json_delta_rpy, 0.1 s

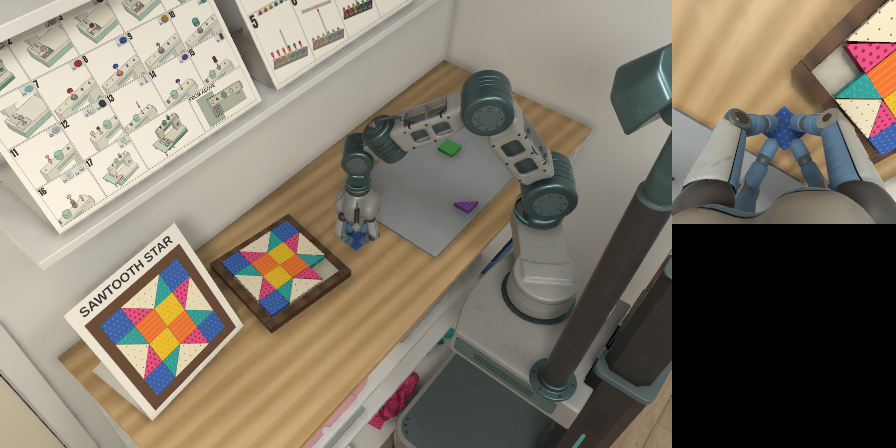R 492 92 71, 0 0 -100, 99 -12 0, 29, tips 0 -24 158, 24 0 158, 0 25 157, -24 0 158. Base. Camera -102 852 1229, 43 -49 -76, -76 -65 -1

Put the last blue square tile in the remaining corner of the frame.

{"arm": {"position": {"x": 3.0, "y": 24.8, "z": -0.8}, "rotation": {"roll": -0.3, "pitch": 0.2, "yaw": -0.8}, "grip": 0.09}}
